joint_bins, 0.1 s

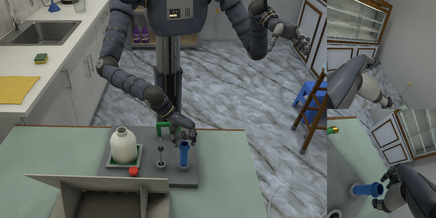R joints 40 26 -42 77 65 -59 -65, 617 -120 160, 34 -5 -94, 12 99 0, 31, tips 15 15 124, 15 78 125, 6 43 74, -10 40 66, -21 39 59. L joints 29 25 -11 131 -2 -92 93, 578 254 480, 78 -36 -52, -48 -87 -12, 96, tips 15 12 123, 21 -106 124, 4 -106 125, -13 -107 122, -28 -104 102. Torso joints 901. Base. Camera 1365 -366 899, -79 18 -59, 23 97 -2

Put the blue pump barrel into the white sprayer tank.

128 128 128 127 128 128 128 82 128 128 128 128 128 128 128 128 128 128 128 128 128 128 128 128 128 128 128 128 128 128 255 128 128 128 128 128 128 128 128 128 128 128 128 128 128 128 128 128 128 128
